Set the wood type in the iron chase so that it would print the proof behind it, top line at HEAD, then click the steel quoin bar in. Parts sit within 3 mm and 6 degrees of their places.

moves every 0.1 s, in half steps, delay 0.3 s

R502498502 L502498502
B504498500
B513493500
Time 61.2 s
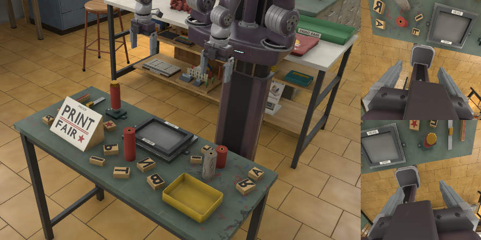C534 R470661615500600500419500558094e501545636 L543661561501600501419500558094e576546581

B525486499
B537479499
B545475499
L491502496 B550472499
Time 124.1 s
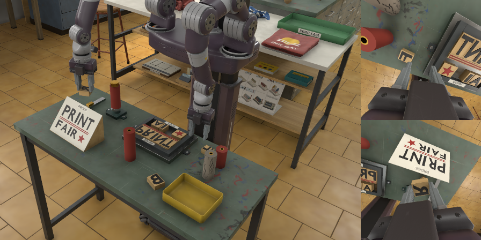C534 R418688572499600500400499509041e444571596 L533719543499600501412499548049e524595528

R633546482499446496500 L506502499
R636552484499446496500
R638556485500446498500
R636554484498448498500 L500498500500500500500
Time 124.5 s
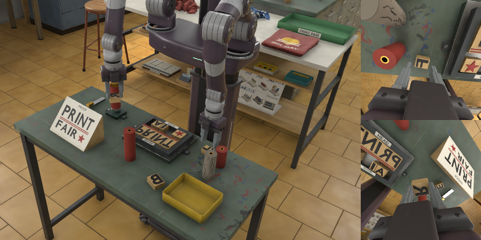C534 R448693568499600500405499469041e460570588 L542722537500600500425500566049e535598521

R633554482498452498500
R622552487500462498500
R604546488500472500500
R576534490500484500500
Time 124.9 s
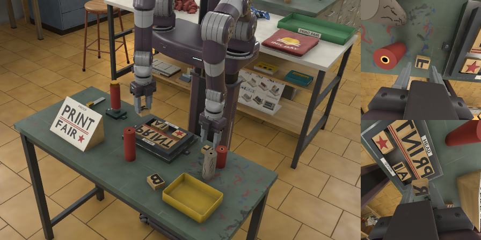C534 R477705563499600500425500434041e479580576 L542722537500600500424500566049e534598521

R548520494
R524510499
hold
hold
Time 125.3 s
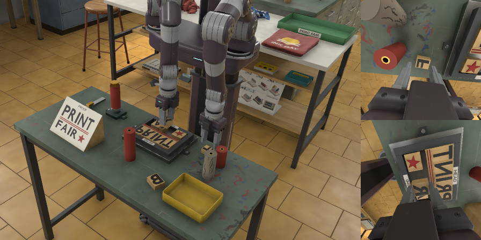C534 R500715560500600501441500419041e498590572 L543722537500600500424500566049e534598521

hold
hold
hold
hold
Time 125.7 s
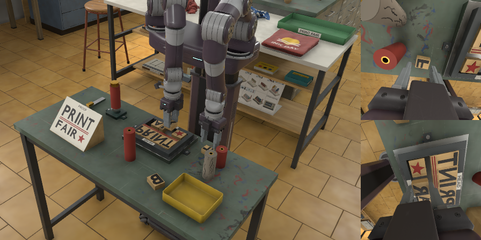C534 R503717560500600500441500419041e500591572 L542722537500600500424500566049e534598521

R496500503 L499498504
L497498505
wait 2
R499508504 L497512507500502500511
R499518504 L494526509
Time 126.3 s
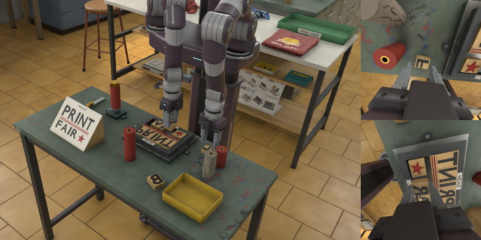C534 R503717560500600500441500419041e500591571 L542722537500600500424500566049e534598521

R498526502 L493532508498502500500
R500528502 L497530505
R500526502 L499522504
R501520504 L501510504
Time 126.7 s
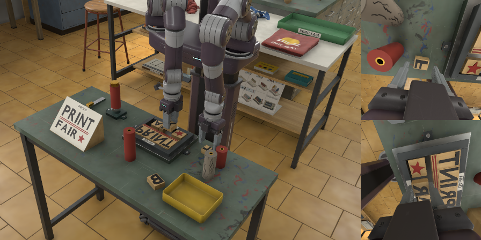C534 R503719560500600500441500419041e500593571 L542725538500600500425500566060e532601521

R499512504e494518528 Le498504500
R498504502e494512530
Re498506511
hold
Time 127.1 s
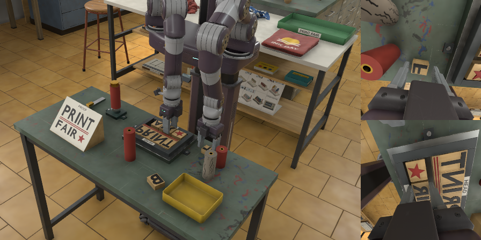C534 R503725560500600500441500419041e501599569 L541731538500600500425500567060e531607521

L500500500
hold
hold
hold
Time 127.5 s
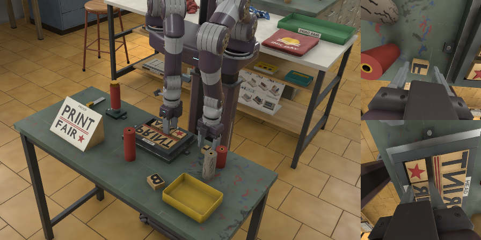C534 R502726560500600500441500419041e500600574 L541731538500600500425500567060e532607521

R501502504498500500510
R501502504500500500508 L498498502
hold
R500500502
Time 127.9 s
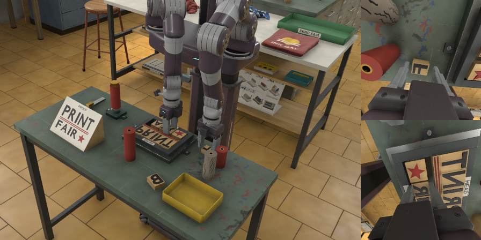C534 R502726560500600500441500419041e500600573 L541731538500600500425500567060e532607521

R500492502 L500490502
R500478502 L500474502
R492452502498502500500 L500462502
R482424500498508500500 L502460500
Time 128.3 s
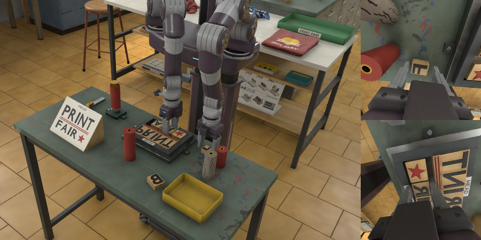C534 R503726560500600500441500419049e500600573 L541731538500600500425500567060e531607521

R462416502500524500500 L502470500
R437430503500546500500 L500486500
R413456504500568500500
R392480510502586500500
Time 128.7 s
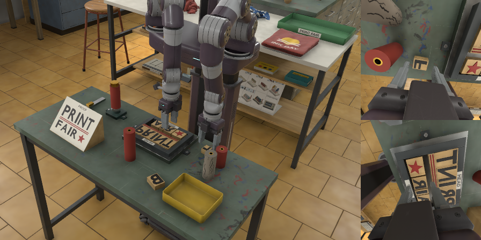C534 R501716560500600499439499421049e498591576 L541724538500600500425500567060e532600522

R385494516502594500500
R384498522500598502500
R388500532500598502500
R391500537500598502500 L503498504
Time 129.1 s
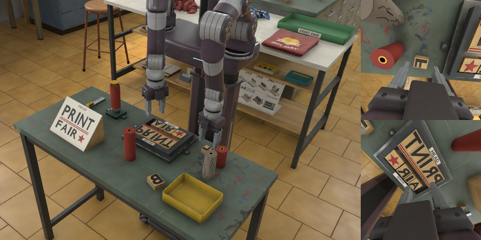C534 R483706561500600500409500457049e484581580 L541722538500600500425500567060e533598522

R398498542500596502500
R400498550500596502500
R402498557503598504500
R407500564502596502500
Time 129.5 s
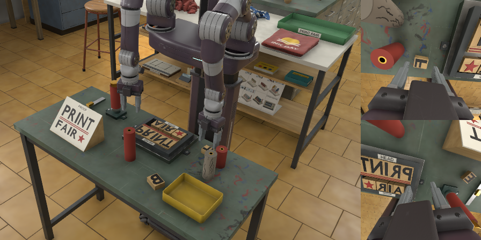C534 R458706567501600500405501530049e465581584 L541722538500600500425500567060e533598522

R411500572502598502500
R414498577500598502500
R418500585500598502500
R423506590502596502500
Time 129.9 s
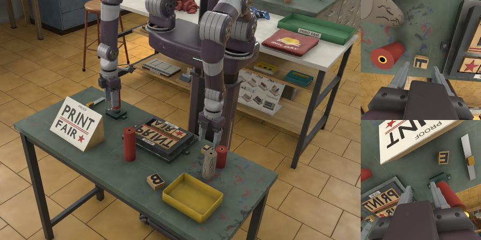C534 R437705579501600500449501586049e449581593 L541722538500600500425500567060e533598522

R433516588502586502500
R445526581502572502500
R460536564502552502500
R474544542502528502500
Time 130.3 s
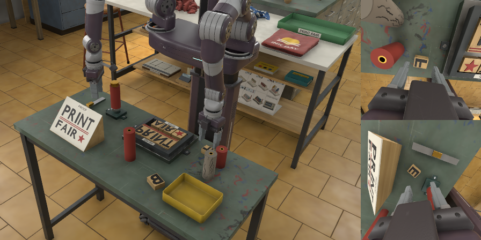C534 R419706596501600499519500598049e436582607 L541722538500600500425500567060e533598522

R487544525502510502500
R496540511500504502500
R500530502
R502520502500500502500
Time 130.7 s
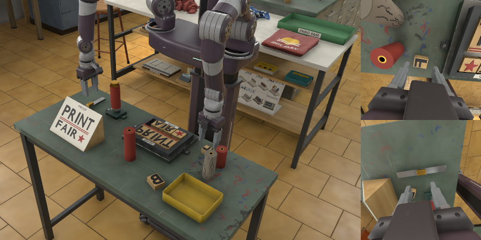C534 R410714610501600500555499583049e428590616 L541722538500600500425500567060e533598522

R502510502
hold
hold
hold
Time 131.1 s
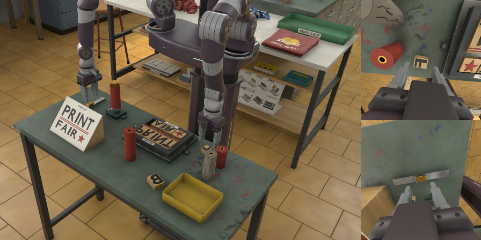C534 R409721611501600500557499582049e425596617 L541722538500600500425500567060e533598522

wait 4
R502498500 L502500500
hold
hold
L502512502
L502526502
L502534500
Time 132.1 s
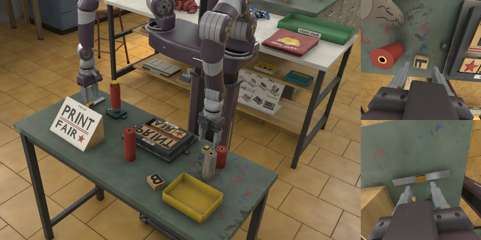C534 R409722611500600500557500582049e425597616 L541722538500600500425500567060e533598522

L502532500
L502522502
L502512502
hold
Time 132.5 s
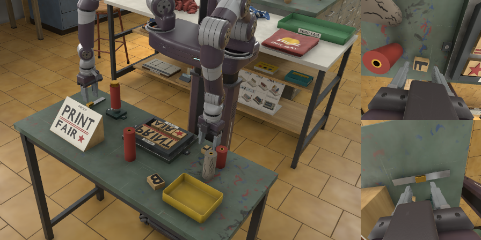C534 R409722611500600500557500582049e425597616 L541727538500600500425500567060e533603521

hold
hold
hold
hold
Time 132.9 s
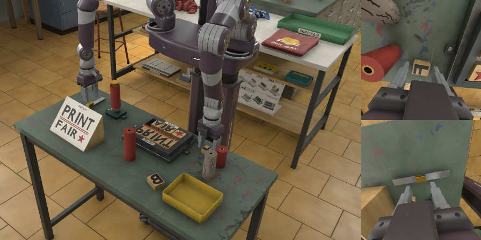C534 R409722611500600500557500582049e425597616 L542731538500600500425500567060e533607520

L500498502500500500460
L500500502500500500460
L502500502500500500460
Re513504503 L502500502500500500490e504502499
L502492502500500500490e501492496
L502476502500500500490
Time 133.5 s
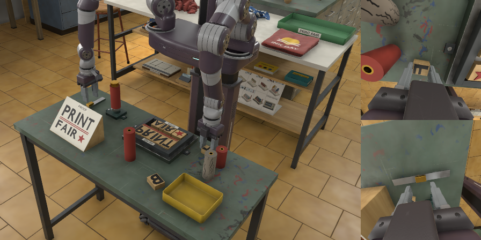C534 R409722611500600500557500582049e425597616 L541731538500600500425501567041e532607520

L495454503500502500500
L484432512502504500500
R502498502 L466430523500518500500
L443450539500538500500
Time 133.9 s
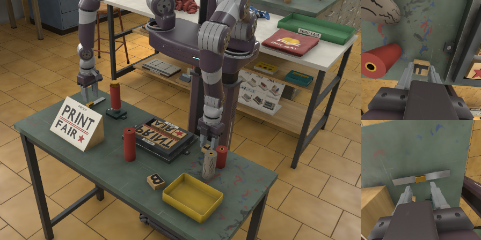C534 R409722611500600500557500582049e427597617 L542728538500600499425500567041e532605520

L417472554502560502500
L397488566502580502500
L387496577502594502500
L385500577502596502500
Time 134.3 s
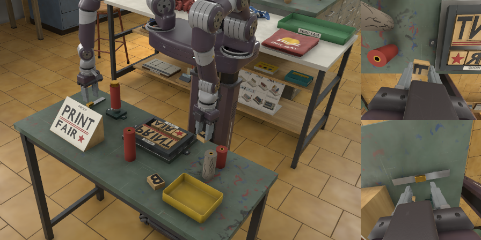C534 R409722611500600500557500582049e427597617 L534715543501600499436501577041e523591530

L384500580502596502500
L387498577502592502500
L396504569500582502500
L410510558500562502500
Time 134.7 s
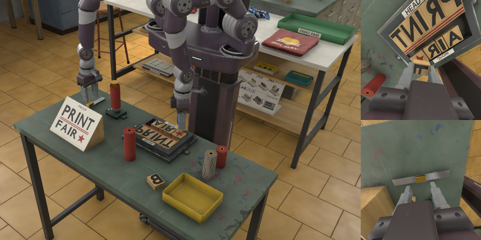C534 R409722611500600500557500582049e427597617 L510714558501600499497501600041e503588556

L434514545500538502500
L455512530500518502500
L477508517
L493504506
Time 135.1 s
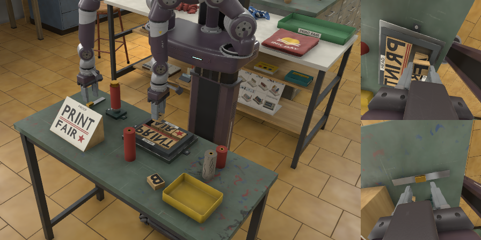C534 R409722611500600500557500582049e427597617 L488715573501600500553500585041e495589574

hold
hold
hold
L502498502
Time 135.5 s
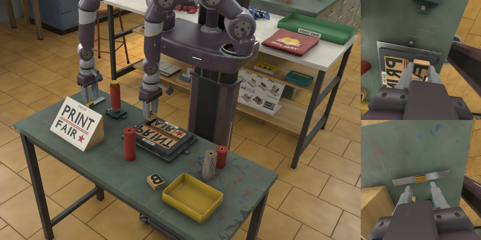C534 R409722611500600500557500582049e427597617 L481718577500600500559500581041e494592577

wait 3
R498512502 L502506502
R495528505 L502514502
R497534507 L502516502
R499532504 L506514499
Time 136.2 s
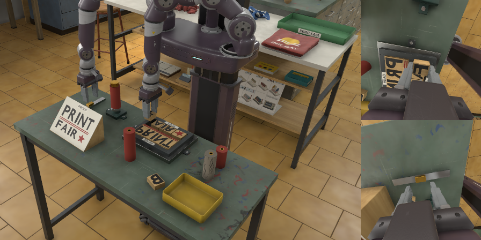C534 R409722611500600500557500582049e427597617 L481718577500600500559500581041e494592577

R500522502 L513506493
R502510500 L518500490
L518498490
L513500493
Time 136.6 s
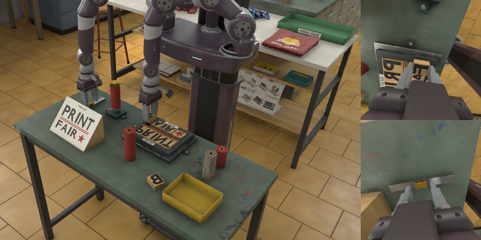C534 R408729612501600500557499582049e425604617 L481721577500600500559500581041e493595577

R502498502 L507502496
L504506499
L504514501
L502520502
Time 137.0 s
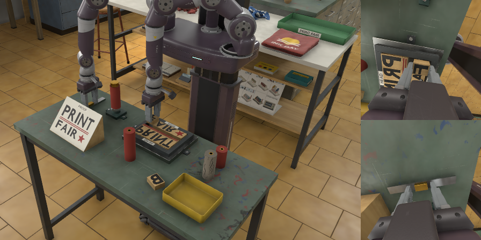C534 R408731612500600500557500582049e424606617 L484721575500600500559500581041e493595576

L502516500
L502510500
hold
L502500502
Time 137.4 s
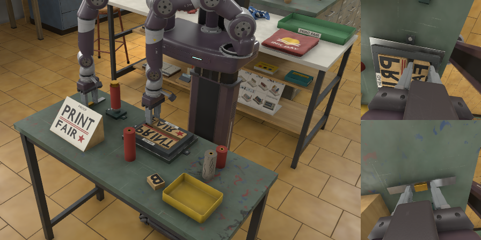C534 R408731612500600500557500582049e424606617 L484725575500600500559500581041e493598576

hold
L502500502500500500500
R502498500500500500460 L502500502500500500510
R502498500500500500460 L502500502500500500508
R502498502500500500460
hold
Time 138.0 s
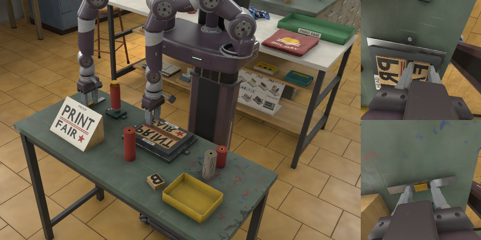C534 R408731612500600500557500582049e424606617 L484726575500600500559500580041e493599576

hold
R502498500500500502469
R502494500 L502496500
R502482500 L502484500
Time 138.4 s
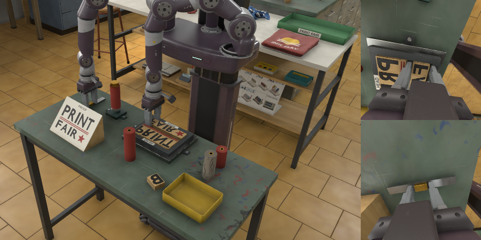C534 R408731612500600500557499582031e424606617 L484726575501600500559500580049e493599576

R502464500 L504468499
R504434499 L513456493
R504408501 L525454483
R502394500 L546470466
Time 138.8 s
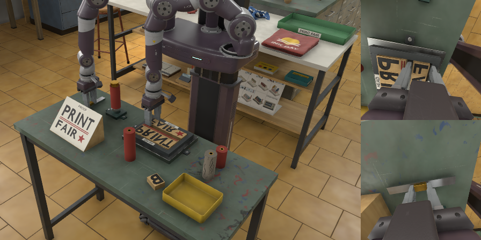C534 R408729612500600501557500582032e425604617 L484725575501600500559500580049e493598576

R502390500500500498500 L567490449
R503390495 L584498433
R506390489 L598500420
R515390466500494500500 L607500416498500500500
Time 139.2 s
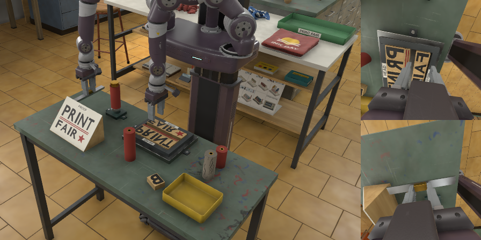C534 R408711612499600500557500582032e430588618 L490716571500600500559500580049e496590572

R527396441500488500500 L607500416
R544416415500474498500 L609500416
R558442396500460498500 L606500419
R571472391500452498500 L591500428
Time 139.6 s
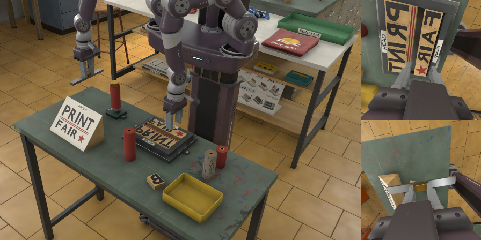C534 R409688608499600500555500583032e440569619 L509716555500600501560499580049e505589552

R578500396500448498500e523496473 L576500443e568506416
R585522407498444498500 L553500460497500496500
R593538417498442498500 L533500475
R599552434498444498500 L516500490
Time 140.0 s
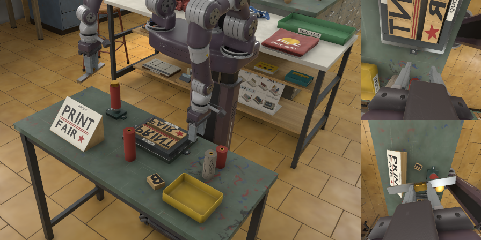C534 R421675587499600501531499595032e453560611 L531716537499600501560500580049e526590529

R605560447498444498500
R608562461498444498500
R615564474498444498500
R622566489500444498500
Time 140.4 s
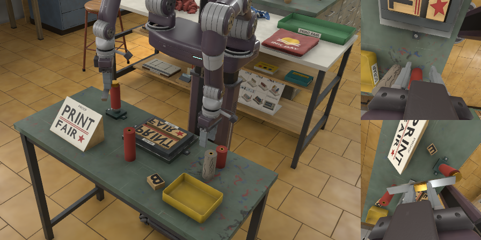C534 R441683569499600501489499599032e461565597 L539716531500600501560500580049e534590520

R629566500500442498500
R632564515498446498500
R632562527498452498500
R622558536500462498500
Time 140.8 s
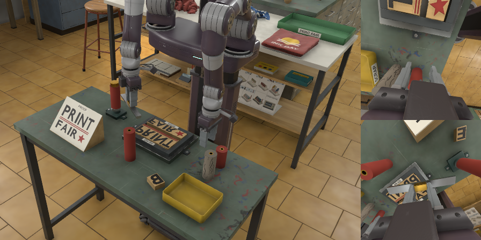C534 R466697562499600501450499586032e473575586 L539716531500600500560500580049e533590520

R600548536500476498500
R572536532500488498500
R544522524
R521510514
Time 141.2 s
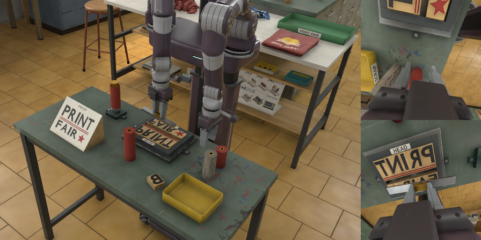C534 R494711566499600500423499563032e493586581 L539716531500600500560500580049e533590520

hold
hold
hold
hold
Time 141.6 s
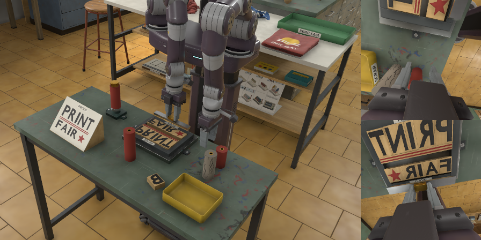C534 R505717571500600500419500559032e502591582 L539716531500600500560500580049e533591520

R501498504
hold
L499496504
hold
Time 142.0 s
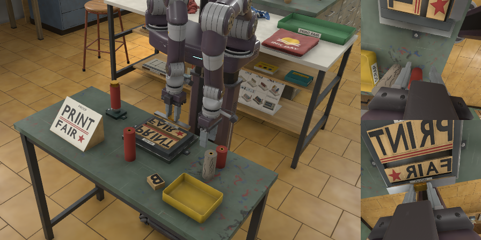C534 R505717571500600500419500559032e502591581 L539716531500600500560500580049e533591520

L498498502
hold
hold
R500506502
R500514502500498500500
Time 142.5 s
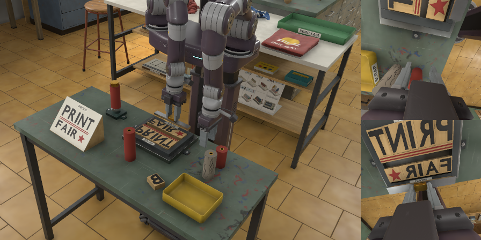C534 R505717571500600500419500559032e502591582 L539716531500600500560500580049e533590520

R500514500
R498512498
R494506493
R492500491
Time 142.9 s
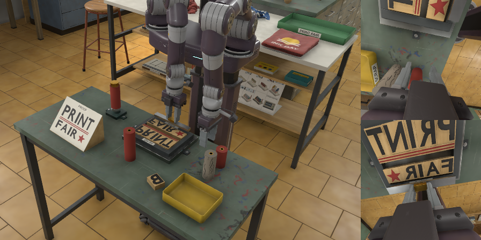C534 R505719571500600500419499559032e502593581 L539716531500600500560500580049e533590520

R490498490
R490498490
R492498491
R494498493
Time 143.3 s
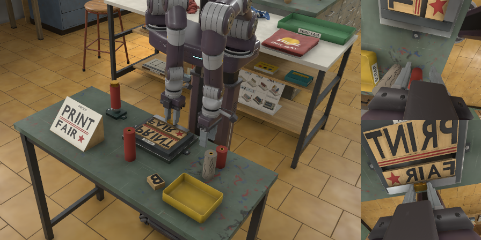C534 R504721569500600500419499559032e501595580 L539716531500600500560500580049e533590520

R497500496
R500504500
R500512502
R501516504
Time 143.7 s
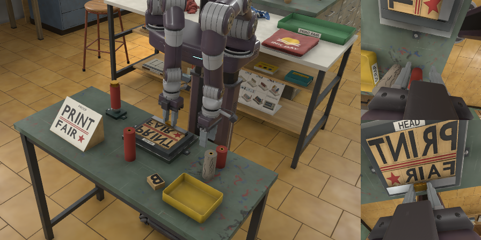C534 R502721567500600500419499558032e500595578 L539716531500600500560500580049e533590520

R501516504
R501512504
R501506504
hold
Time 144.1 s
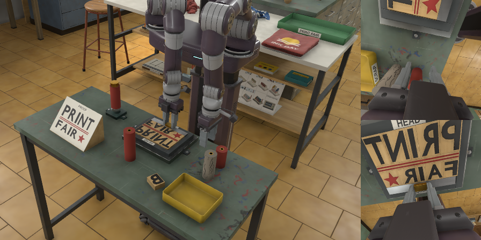C534 R502724567500600500419499559032e500597578 L539716531500600500560500580049e533590520

hold
R498506502
R498514502
R498516502
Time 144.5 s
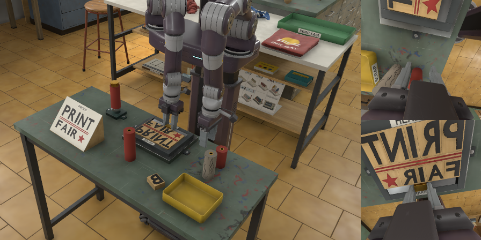C534 R502725567500600500419500559032e500599578 L539716531500600500560500580049e533590520

R498520502
hold
R498518502
R498512502
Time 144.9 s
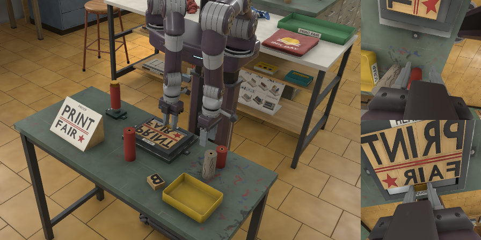C534 R502726567500600500419500559032e500600578 L539716532500600500560500580049e533590520

R498506502
R498506502500500500500
L498498502
hold
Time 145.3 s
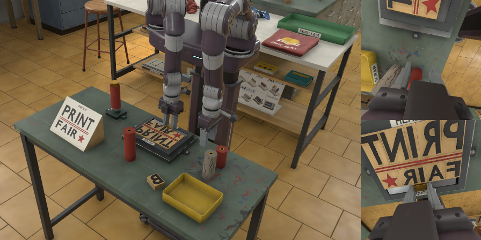C534 R502726567500600500419500559032e500600578 L539716531500600500560500580049e533590520

hold
R500498502
hold
hold
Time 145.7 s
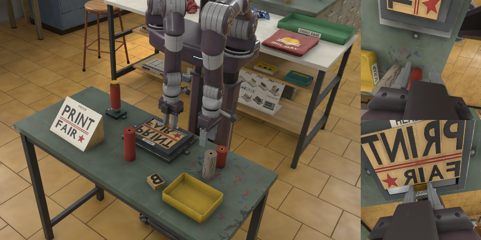C534 R502726567500600500419500559032e500600578 L539716532500600500560500580049e533590520

hold
R500500502500500500510
R498500502500500500505
hold
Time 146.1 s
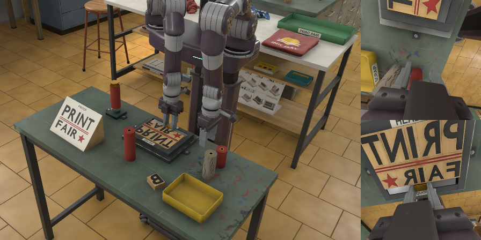C534 R502726567500600500419500559032e500600578 L539716531500600500560500580049e533590520

hold
R500498502
R500488502
R501476504
R501480504
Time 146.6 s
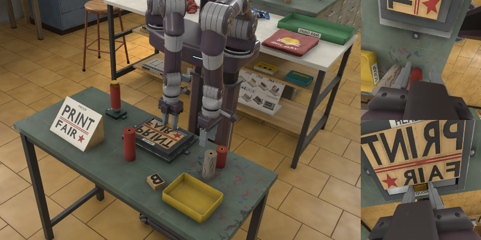C534 R502726567500600500419500559037e500600578 L539716531500600500560500580049e533590520

hold
hold
hold
hold
